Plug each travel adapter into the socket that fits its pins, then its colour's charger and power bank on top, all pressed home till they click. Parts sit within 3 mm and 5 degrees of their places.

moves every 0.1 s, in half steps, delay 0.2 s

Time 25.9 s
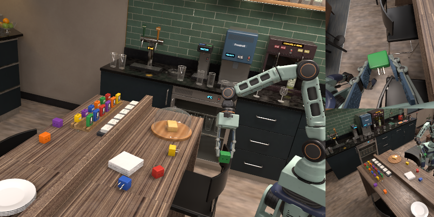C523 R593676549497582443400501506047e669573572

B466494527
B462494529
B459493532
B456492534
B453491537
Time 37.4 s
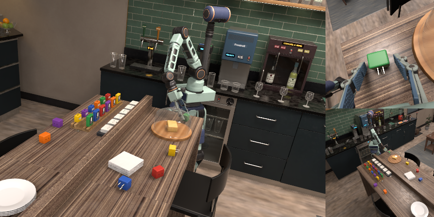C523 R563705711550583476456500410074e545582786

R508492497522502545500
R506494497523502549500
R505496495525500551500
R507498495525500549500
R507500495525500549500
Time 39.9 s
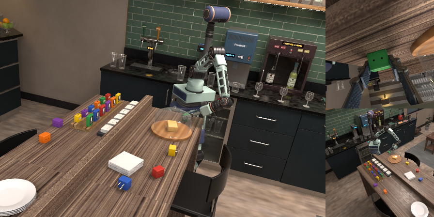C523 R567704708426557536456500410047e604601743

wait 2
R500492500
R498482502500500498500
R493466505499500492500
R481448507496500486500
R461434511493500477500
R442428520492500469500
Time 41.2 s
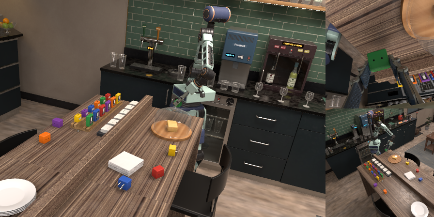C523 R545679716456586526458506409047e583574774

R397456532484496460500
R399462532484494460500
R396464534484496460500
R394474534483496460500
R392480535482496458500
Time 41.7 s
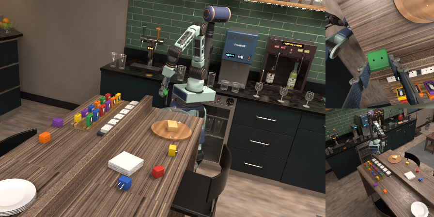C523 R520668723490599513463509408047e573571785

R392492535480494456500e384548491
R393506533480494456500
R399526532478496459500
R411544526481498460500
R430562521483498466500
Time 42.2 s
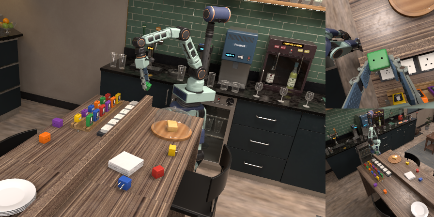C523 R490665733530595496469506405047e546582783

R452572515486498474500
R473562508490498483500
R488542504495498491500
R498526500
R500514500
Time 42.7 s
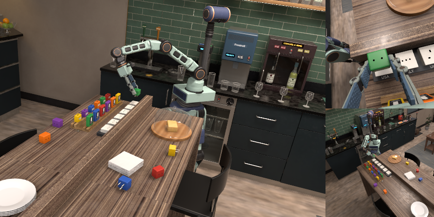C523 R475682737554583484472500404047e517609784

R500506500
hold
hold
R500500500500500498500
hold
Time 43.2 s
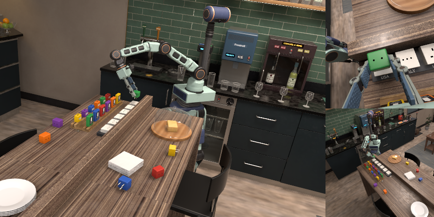C523 R475684737554583485472500404047e517610784

R500500500
hold
hold
R502500500
hold
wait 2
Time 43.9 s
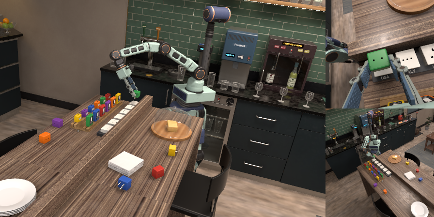C523 R476684737555582485472501404047e516610784

R504484497501500508500
R512466496502500516500
R525442493504498532500
R535430489506498544500
R548424485507496554500
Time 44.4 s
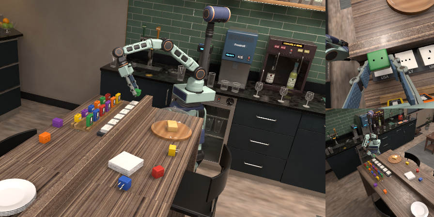C523 R477679737548587485472499404047e520604784

R556428482508496557500
R562440482510496559500
R562454480512496561500
R559472474512496559500
R556486466514496559500
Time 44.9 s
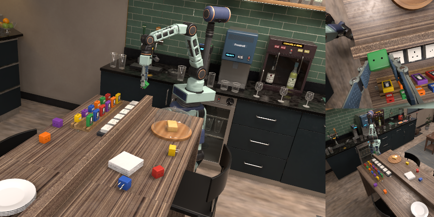C523 R493660731492599494479492403047e564571792

R551508459514498559500
R548528449514498559500
R548554451513498555500
R545576462513498549500
R540594483510498541500
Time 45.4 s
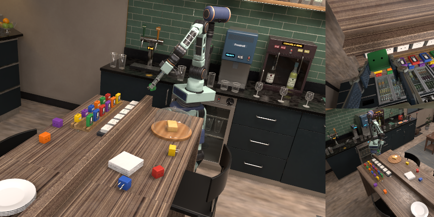C523 R508665720441580505486496401047e579569790

R535604503507498533500
R527604519505500524500
R518594526504500516500
R509572523503500508500
R504546516501502504500
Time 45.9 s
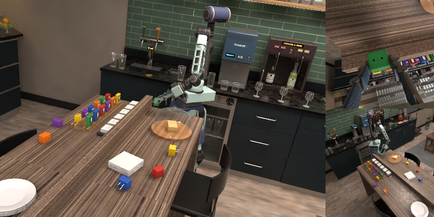C523 R516689721421560509488499401047e581576771

R503520508
R500506502500500500500
hold
hold
hold
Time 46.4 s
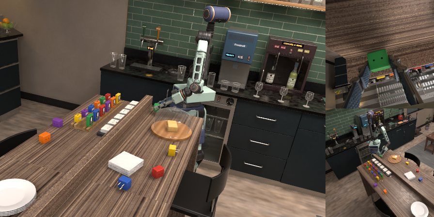C523 R517698723419557509488499401047e581581762

hold
R500508502
R502520502
R502528500e491516479
R502528500
R502522500
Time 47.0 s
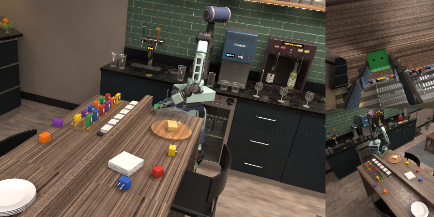C523 R517700724419558509488499401047e581583760

R502514500
hold
hold
R500504500500500500527
hold
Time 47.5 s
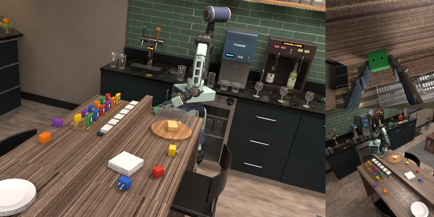C523 R517704724419557510488500401047e580585757

hold
hold
hold
hold
hold
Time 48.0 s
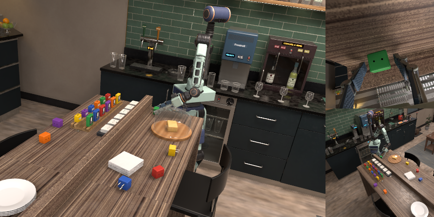C523 R517705724419557510488500401074e580586757

hold
R504496499
R508492499
R510492501500498500500
R510494501
R506500499
hold
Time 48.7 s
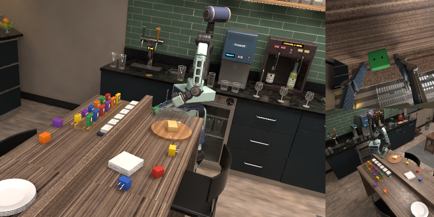C523 R519703724418557509489500401074e581585758

R500502498
R500502500500500500460
R500502500500500500460
R500500500500500500460
R500500500500500500460
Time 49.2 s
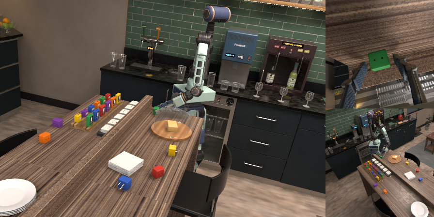C523 R520704723418557509489500401067e581585758

R500500500500500500460
R500500500500500500490
R500500500500500500490
R500500500500500500490
hold
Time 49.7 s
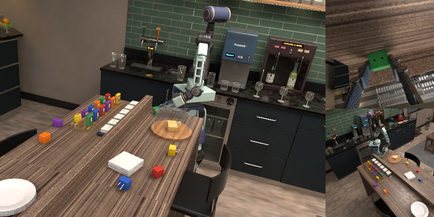C523 R520703723418557509489500401047e581585758

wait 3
R500492500
R500480500
R499458494500500498500
R496438488499500496500
R489414481499500490500
R482398474496500486500
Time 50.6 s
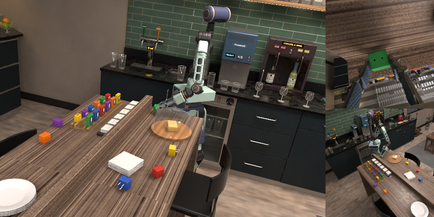C523 R520697722419558509489500401047e582582761

R475390477493502481500
R466390486492502473500
R454400506491502463500
R447410527488500455500
R445434544485500450500
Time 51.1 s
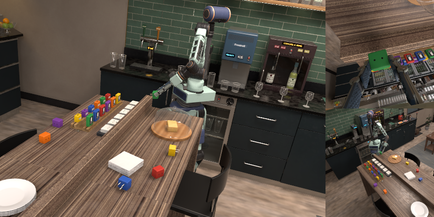C523 R511667718436577506487496401047e580569787

R447456554487502445500
R446484548488502443500
R443504540488502441500
R440522530488504439500
R434536523488504439500e367554459
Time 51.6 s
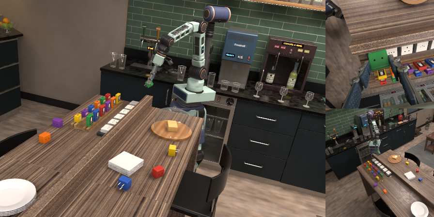C523 R496657731483598496481492402047e570569794

R434552519490504441500
R436564519490504441500
R446572515491502445500
R459574512494502452500
R475562507497502466500
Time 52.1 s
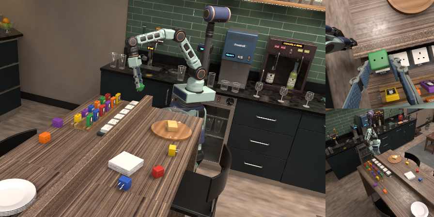C523 R479671736538591486474496404047e531592784

R486544504499502480500
R496524501499502492500
R500512500
R500506500
hold
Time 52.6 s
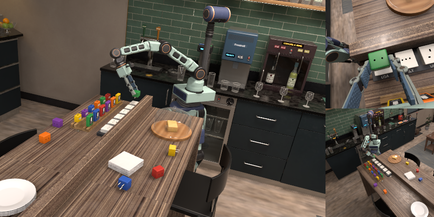C523 R475681737554583484472499404047e517609783

hold
hold
R502522500
R502542502
R502536502
R500518500
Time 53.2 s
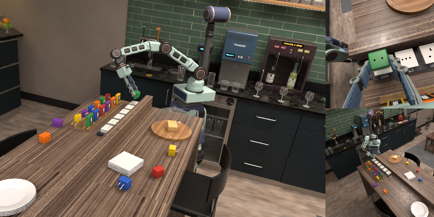C523 R475685737554583484472500404047e517610783

R500508500500500500500
R500506500
R500508500
R500508500
R500510500
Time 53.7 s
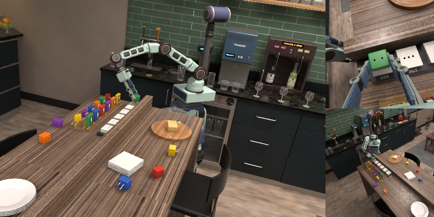C523 R475689738554583484472500404047e517611783

R500514500
hold
hold
R500506500
R502500500
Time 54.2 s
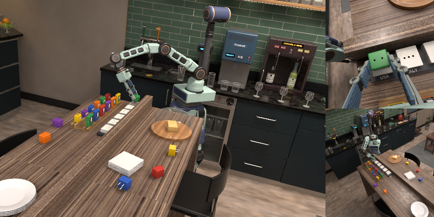C523 R475690738554582483472499404047e516611783

R500500500
hold
R496502501
R494502503
R494502503
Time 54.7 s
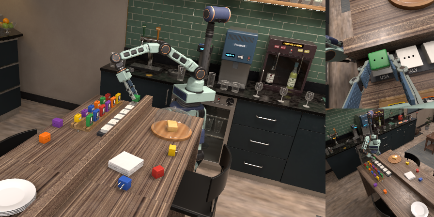C523 R475690738554583484472500404047e516611783

R496500501
R498502500
R502504500
R502506500
R502506500
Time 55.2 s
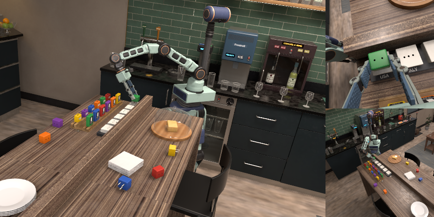C523 R475690738554582484472500404047e516612783

R500504500
hold
hold
R500508500
R500512500
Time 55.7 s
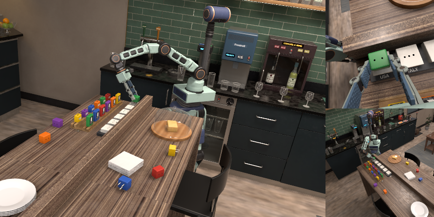C523 R475691738554583484472499404047e516611783

R500518500
R500526498
R502532498502498502500
R502534498503498504500
R502538498
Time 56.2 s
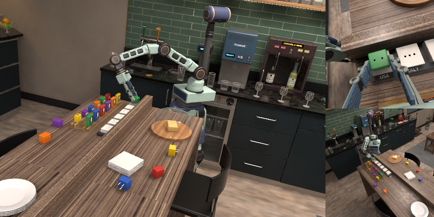C523 R475693738554582483471499404047e515612783

R502540498503500504500
R502536498
R502532498
R502524498
R502514498502498502500
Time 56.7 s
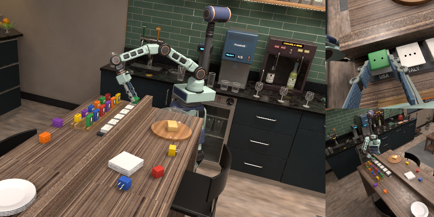C523 R475694738553583483471499404047e515612783

R502504498502498500500
R502494500500498498500
R502492500
hold
hold
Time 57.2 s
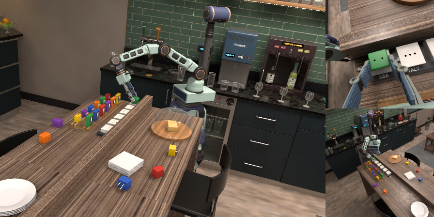C523 R475694738554583484472500404047e516612783

R502492500500500498514
hold
hold
hold
hold
hold
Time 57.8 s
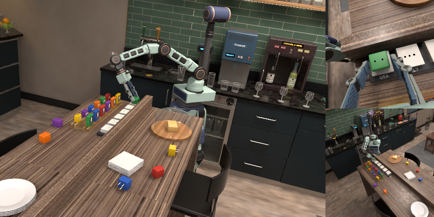C523 R475692738554583483471499404061e516612783

hold
hold
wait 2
R498490500
R496478501
R498456500499498504500
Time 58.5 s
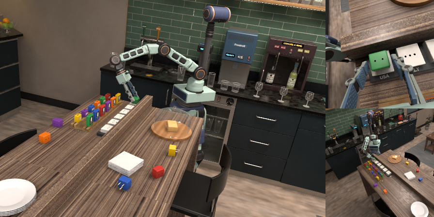C523 R475693738554582484472500404061e516612783

R503438496497498508513
R520424487492496519500
R539420477490492530500
R564420465487490538500
R581432455486488544500
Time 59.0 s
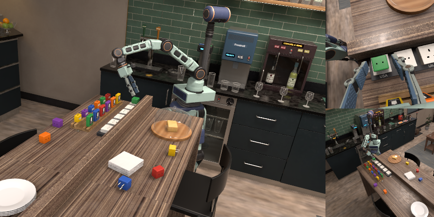C523 R476680737548586482473495404069e522602785

R590442450486488548500
R594450447488488548500
R590456437492488547500
R583462428494488547500
R575468415496488547500
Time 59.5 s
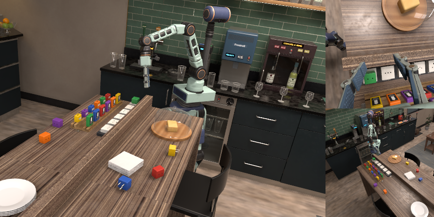C523 R497662724512596473490474404074e559573794

R570472408498488545500
R568476408497488541500
R575478411499490540500
R587480426502492542500
R599484438502492542500
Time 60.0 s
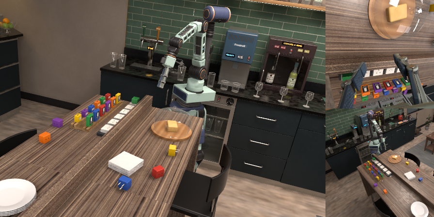C523 R518653702474592469514472405074e579567798

R604488460504492544500
R604490480508492547500
R591492500508494547500
R574500512508496545500
R549502518505496536500
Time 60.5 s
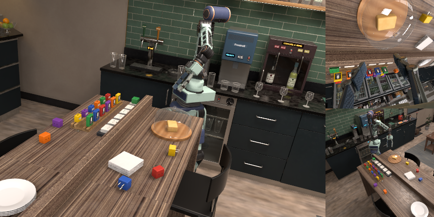C523 R545649688442575469531486406074e586567793

R526504515505498522500
R508504511503500510500
hold
hold
R500500500
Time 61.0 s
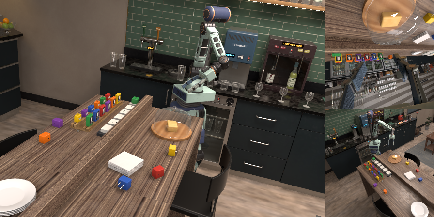C523 R558649691424557470536500407074e590569788

B500501501
B503503508
B507507520
B511512534
B515517547
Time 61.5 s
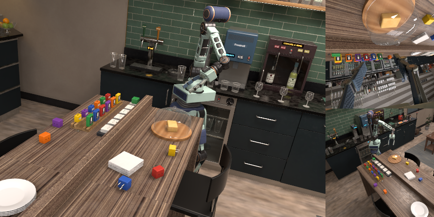C523 R561649691424558469538500407074e591569788

B518522558
B521525566
B522526571
B522526572
B521526571
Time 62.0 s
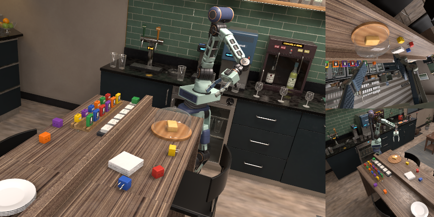C523 R602649686432558454556500417074e609569787

B520525565
B518522559
B515518549
B511512536
B507507522
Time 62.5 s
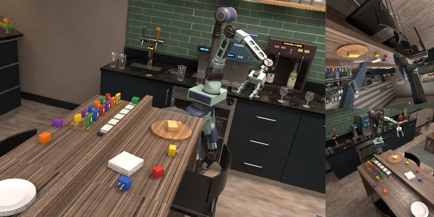C523 R655649692446557438576500435074e638569792

B503503508
B504501497
B509501490
B516503485
B523504481
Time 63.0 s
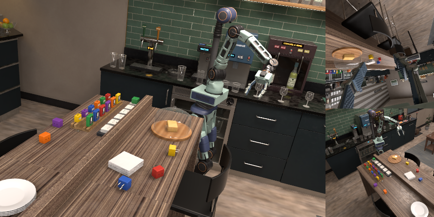C523 R662649693449558436578500437074e642569793

B529505476
B535506471
B541507466
B546508461
B550508457
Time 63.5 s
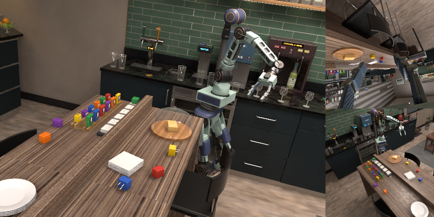C523 R665649684443558441572500430074e652569786

B554508453
B559509449
B562509447
B565509445
B568510442
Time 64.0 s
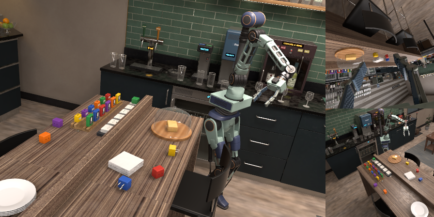C523 R667650663433558454557500418074e676569764

B570510440
B571510440
B571510439
B571509439
B571509439
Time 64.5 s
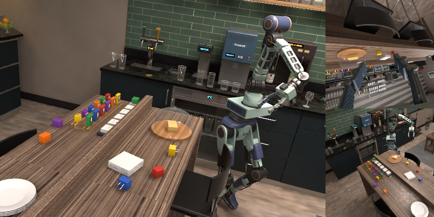C523 R665649640425558468539500408074e693569741

B570510440
B568510441
B566509444
B562509447
B559509449
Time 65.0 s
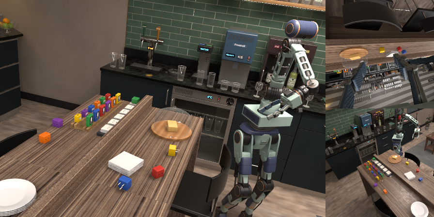C523 R657650615419558488515500401074e709569702

B555509452
B552508456
B547507460
B542506464
B536506469
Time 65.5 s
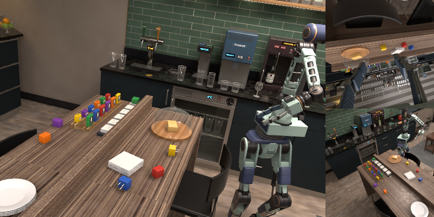C523 R647650598418558503497500400074e714569675

B530506475
B524505479
B517503484
B511502490
hold
